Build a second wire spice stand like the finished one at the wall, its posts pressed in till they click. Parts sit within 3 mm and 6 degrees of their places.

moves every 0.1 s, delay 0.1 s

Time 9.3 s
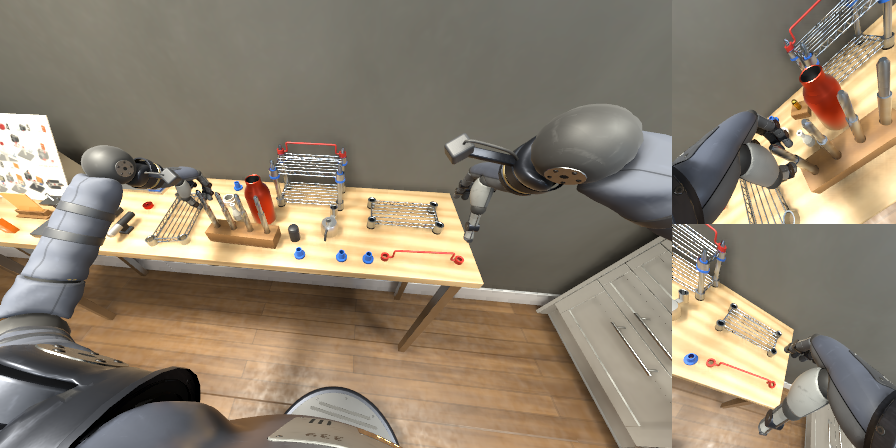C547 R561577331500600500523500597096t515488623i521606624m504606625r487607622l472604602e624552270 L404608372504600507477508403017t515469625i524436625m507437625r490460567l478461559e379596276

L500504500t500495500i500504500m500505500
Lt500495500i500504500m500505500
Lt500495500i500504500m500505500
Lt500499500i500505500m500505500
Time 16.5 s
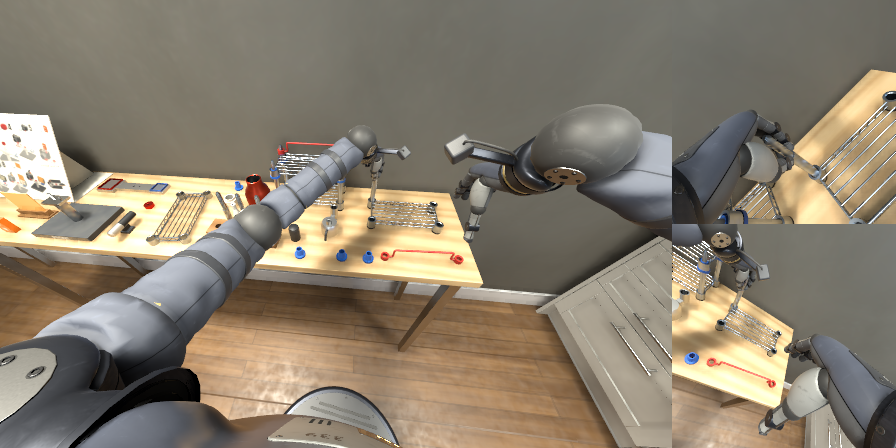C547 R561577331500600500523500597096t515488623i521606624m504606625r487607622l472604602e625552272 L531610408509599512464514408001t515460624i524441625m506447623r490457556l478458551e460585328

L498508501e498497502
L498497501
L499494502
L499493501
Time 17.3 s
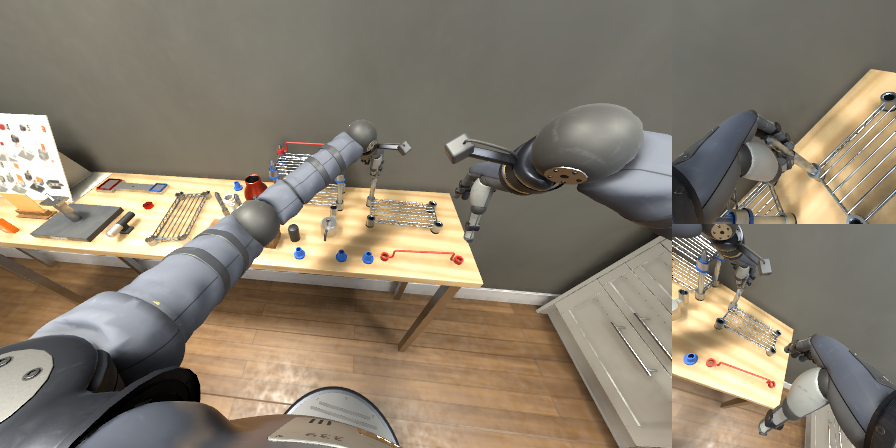C547 R561577331500600500523500597096t515488623i521606624m504606625r487607622l472604602e624552271 L530608407508599509464512407001t515459624i524440626m506447624r490457556l478458551e459582328

L500502500t501491497i499507498m500503499
L500504499t500497499i500502499m500501499
L500503499t500501500i500499500m500499500
Lt500502500i499498500m500498500
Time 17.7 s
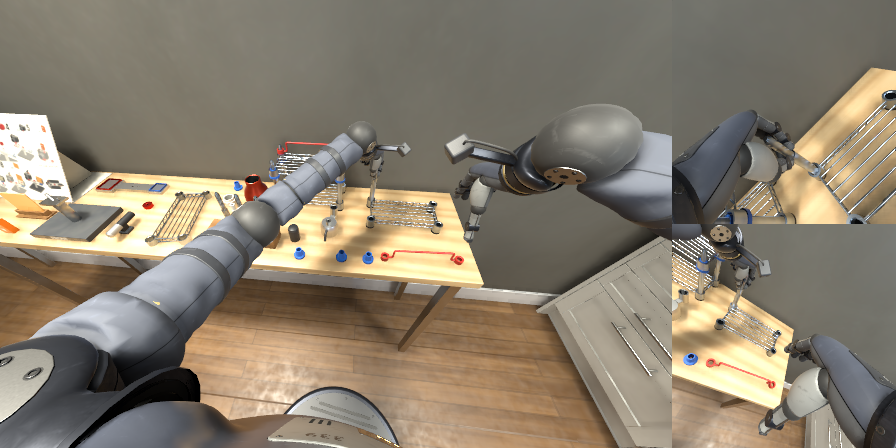C547 R561577331500600500523500597096t515488623i521606624m504606625r487607622l472604602e624552270 L530610407508599509464511407002t515460624i525440626m506446624r490457556l478458551e459583327

Lt500503500i499497500m500497500
L501498499t500504500i500496500m500495500
L501491499t500509500i500493499m500489501r500502503l500502504
L500482500t500508500i500494499m500489501r500503504l500501503
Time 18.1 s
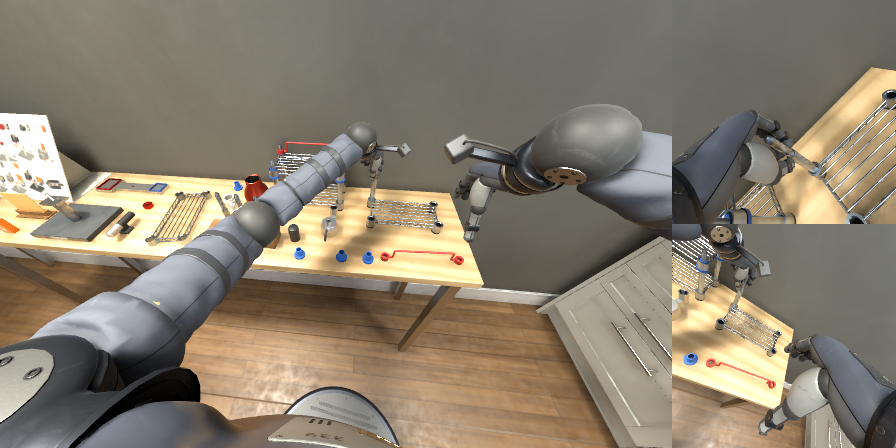C547 R561577331500600500523500597096t515488623i521606624m504606625r487607622l472604602e624552270 L530609407508599509464511407011t515464624i524435626m506442624r490457556l478458551e459583327

L500473499t500506500i499498499m500490501r500500505l501502506
L499467499i500503501m500498501r500501504l500500503
L496470499i500503500r500500502l500500503
L492476498m500503500r500500502l500500502
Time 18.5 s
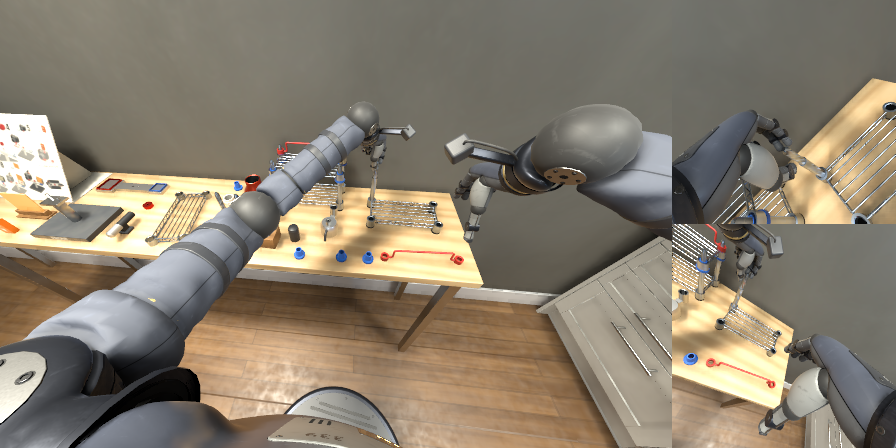C547 R561577331500600500523500597096t515488623i521606624m504606625r487607622l472604602e624552271 L530597407508599509464512407024t514471624i524433626m506432625r490459562l478460557e459578329

L480479493i500501500r500500502
L466478489499500500500
L454478485r500500502l501500501
L446479482499500501500r500500502
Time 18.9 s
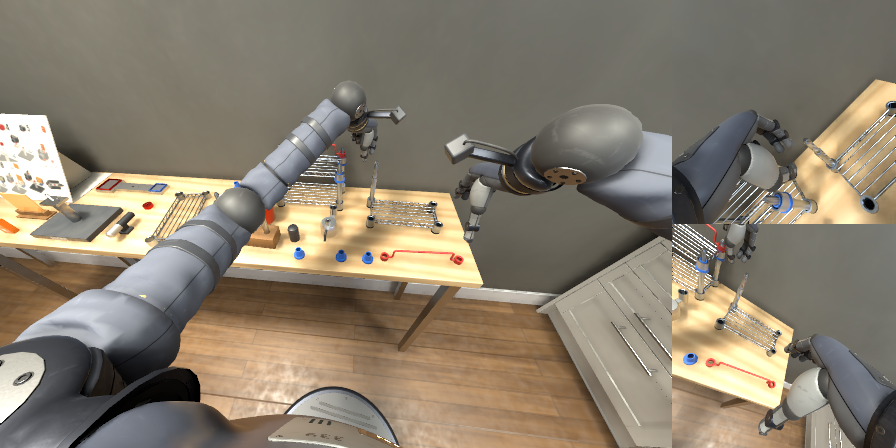C547 R561578331500600500523500597096t515488623i521606624m504606625r487607622l472604602e624552270 L519587403508599509464511407023t514471624i524434626m506434625r490459564l478460558e452577330

L442483481e451504497
L441487481499499501500l500501501
L440494481498499501500
L439499482
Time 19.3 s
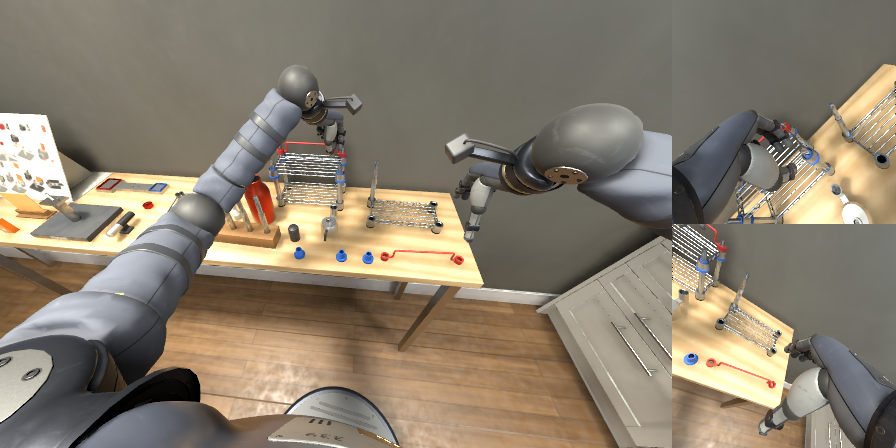C547 R561577331500600500523500597096t515488623i521606624m504606625r487607622l472604602e624552270 L494580395507599509465511407023t514472624i524434626m506434625r490459566l479461560e432579329

L438503481
L438504481
L439504480498500501500
L439503480
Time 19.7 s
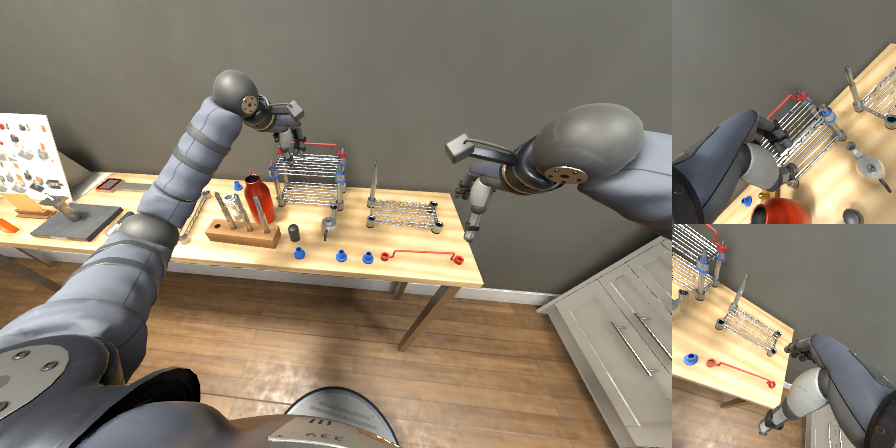C547 R561577331500600500523500597096t515488623i521606624m504606625r487607622l472604602e624552270 L468581387507599508465510407023t514472624i524434626m506434625r490459566l479461560e410583320

L440503480
L440504480499501501500
L440505481
L442507481
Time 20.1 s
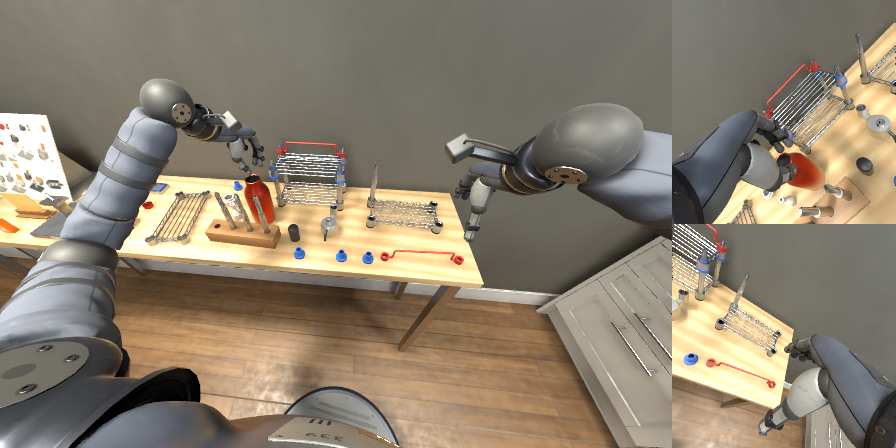C547 R561577331500600500523500597096t515488623i521606624m504606625r487607622l472604602e624552270 L441583378505600507465508407023t514472624i524434626m506434625r490459566l479461560e390583305

L449509483499500500500
L457509486
L471510491
L484511495
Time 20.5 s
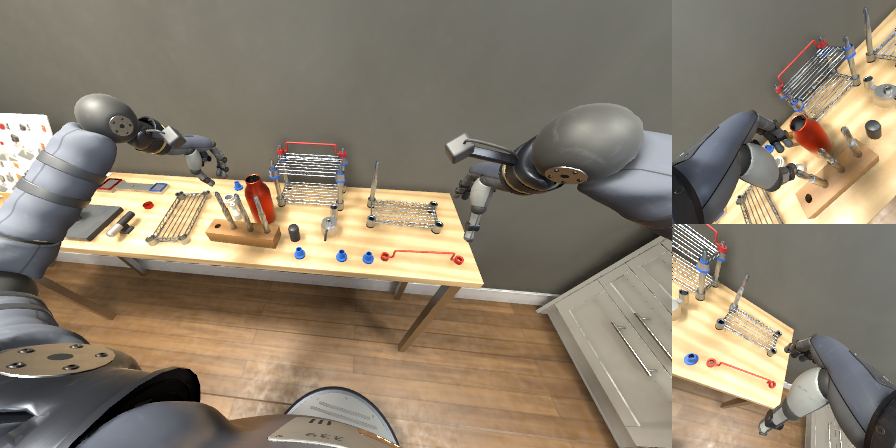C547 R561577331500600500523500597096t515488623i521606624m504606625r487607622l472604602e624552271 L420586371506600506465508407023t514472624i524434626m506434625r490459566l479461560e375578286

L494507498
L498502499
hold
hold
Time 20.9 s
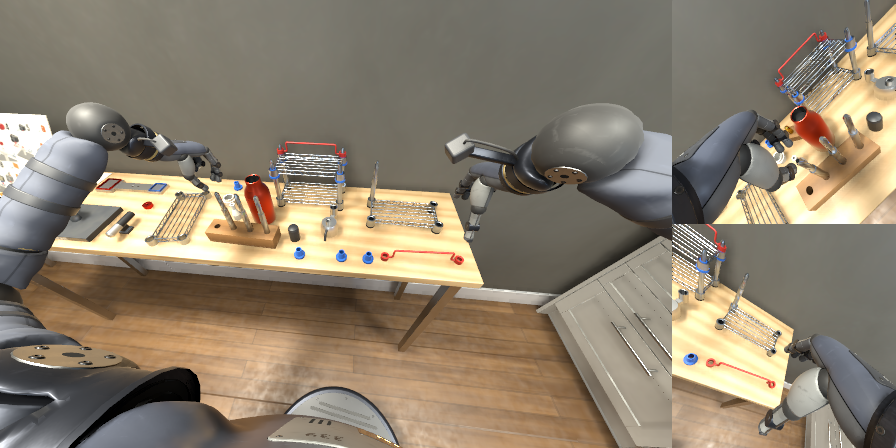C547 R561577331500600500523500597096t515488623i521606624m504606625r487607622l472604602e624552270 L417589370506600506465508407023t514472624i524434626m506434625r490459566l479461560e372577281

L501509500500500501500
L501518500
L500527500
L500533500
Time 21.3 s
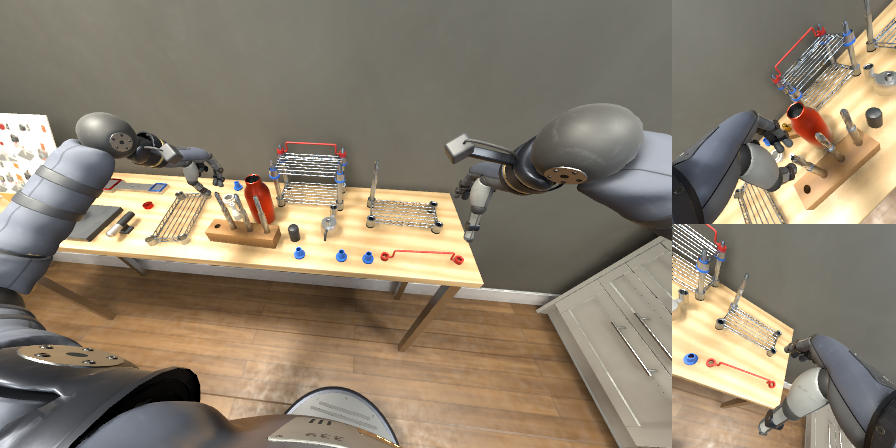C547 R561577331500600500523500597096t515488623i521606624m504606625r487607622l472604602e624552271 L417594370505600506465507407023t514472624i524434626m506434625r490459566l479461560e373579281

L500532500
L500526500t501497500i500505500m500504500
L500519500t501496500i500506500m500505500
L500515500i500506499m500505500
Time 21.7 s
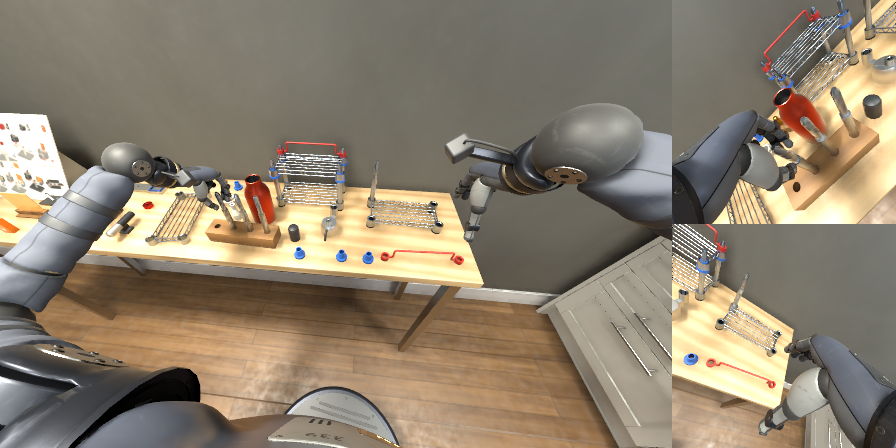C547 R561577331500600500523500597096t515488623i521606624m504606625r487607622l472604602e624552270 L417607370505600506465507407019t515470624i524437626m506436625r490459566l479461560e374586277

L500508500t500497500i500506499m500505500
Lt500497500i500505500m500505500
Lm500505500
Lt500497500i500504500m500505500
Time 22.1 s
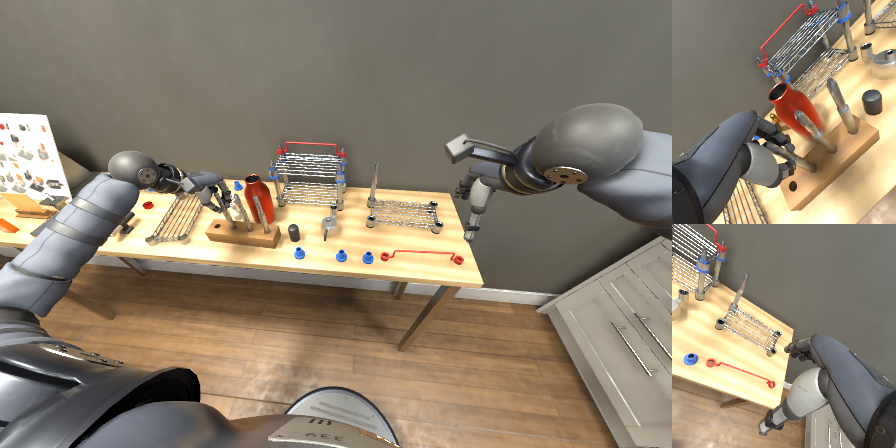C547 R561577331500600500523500597096t515488623i521606624m504606625r487607622l472604602e624552270 L417610370505600506465507407008t515466624i524443625m506443625r490459566l479461560e374587276

Lt500501500i499500500m500505500
Lt500499500i499501500m500500499
Lt501493498i499503498m500501498r500500499l500499499
Lt501488497i499506498m500503498r500500497l501500497
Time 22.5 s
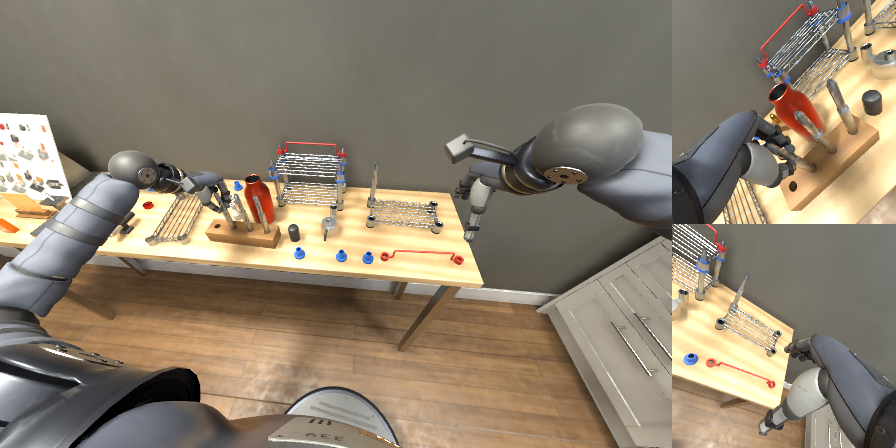C547 R561577331500600500523500597096t515488623i521606624m504606625r487607622l472604602e624552271 L417610370505600506465507407007t515467624i524444626m506446625r490459566l479461560e374587276

Lt501490497l501500497
Lr500500497l501500497
L500494500i499506498r500500497l501500497
L500488500t501491497m500504498
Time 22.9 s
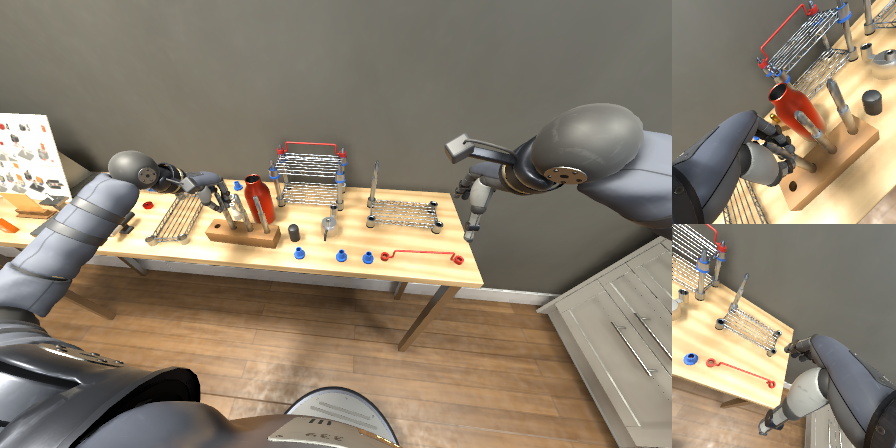C547 R561577331500600500523500597096t515488623i521606624m504606625r487607622l472604602e624552271 L417610370505600506465507407004t515464624i524445626m506446625r490460562l479461556e374587276

L500479500r500500497l500500498
L500473499t501490497i498507498l500500498
L500475499t501489496i498507497r499500497l500500498
L501482500t501487496i498508497m499505498r499499498l500499498
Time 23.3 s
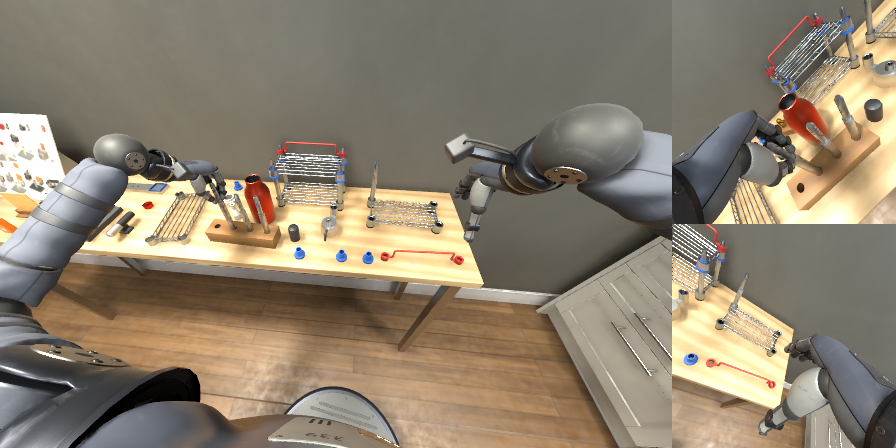C547 R561577331500600500523500597096t515488623i521606624m504606625r487607622l472604602e624552270 L417600370505600506465507407004t515464624i524445626m507446625r491460559l479461553e373584278

L500491500
Lr500499499l500499499
Lt502488496r500499499l500499499
hold
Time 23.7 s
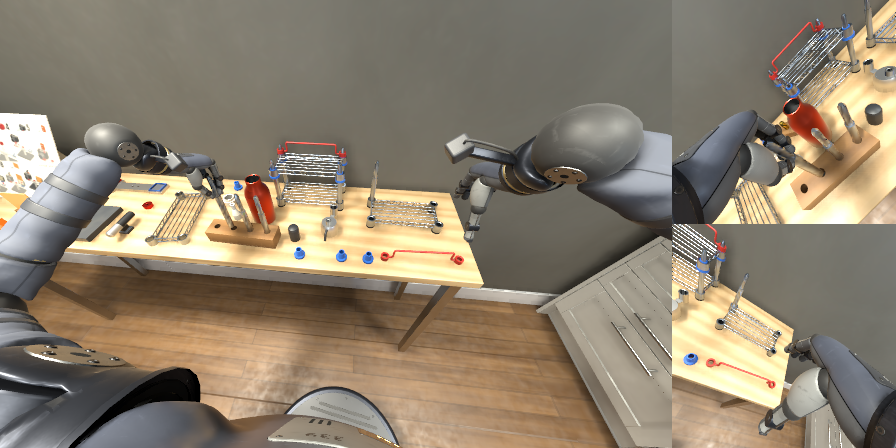C547 R561577331500600500523500597096t515488623i521606624m504606625r487607622l472604602e624552270 L417597370505600506465507407003t515464624i524445626m506447625r490459557l479460552e373581279

R501499499 L501498499
R507498495500499500500 L503494497r500499499l500499499
R515496489500498500500 L507487493
R526493480500497500500 L512479486
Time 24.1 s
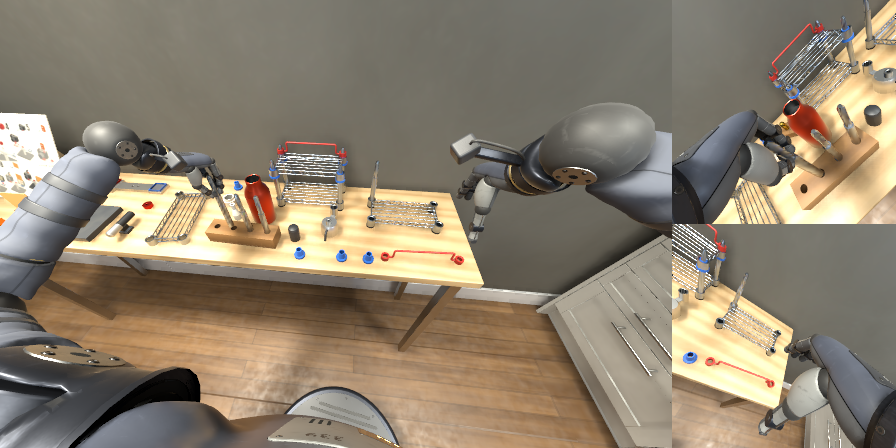C547 R563577329500600500522500598096t515488623i521606624m504606625r487607622l472604602e625552269 L418595369505600506465507407003t515464624i524445626m506447625r490458556l478458551e373581279

R536490473500496500500 L516473480
R544487468500495500500 L522469474
R549486464500494500500 L526469471
R550487461500495501500 L529474474
